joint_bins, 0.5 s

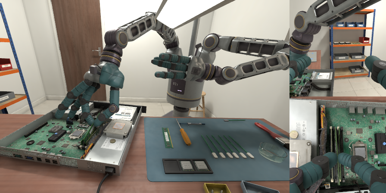R joints -27 81 -35 41 24 39 62, 1045 121 79, 45 16 -88, 54 -83 13, 0, tips 0 -14 231, 37 125 232, 0 11 234, -37 124 232. L joints 82 74 67 119 44 29 -59, 692 147 294, 57 -81 16, -82 -58 0, 117, tips 0 74 232, 37 -164 207, 0 -71 235, -37 -164 207. Torso joints 33. Camera 1247 565 358, -70 -62 -36, -68 73 4

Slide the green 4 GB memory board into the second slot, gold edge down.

129 132 127 122 128 132 132 0 128 128 128 128 128 128 128 128 128 128 128 128 128 128 128 128 128 128 128 149 128 128 128 128 128 128 128 128 128 128 128 128 128
